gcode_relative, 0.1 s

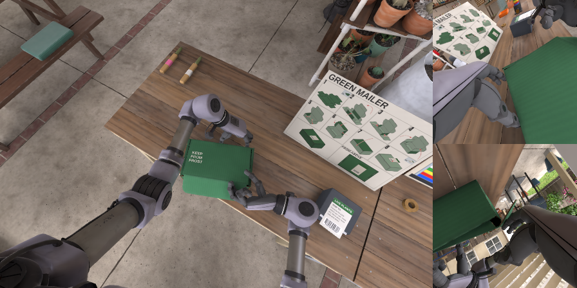R 367 -18 126, 58 81 11, -68 55 -49, 53, tips 15 13 124, 24 82 125, 5 81 125, -11 40 66, -27 38 60. L 515 39 69, -14 -2 -99, -24 97 1, 88, tips 16 5 125, 25 -98 125, 5 -99 126, -11 -40 66, -27 -38 59. Base. Camera 213 17 811, 34 11 -93, 31 -95 0

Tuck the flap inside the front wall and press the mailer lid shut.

T1 G91 G1 X-3.7 Y-1.2 Z-1.9 A-0.3 B3.8 C0.6 S54.9
T2 G91 G1 X0.0 Y0.0 Z0.0 A0.0 B0.0 C0.0 S87.9
T2 M100 (thumb) -0.4 -1.1 0.5
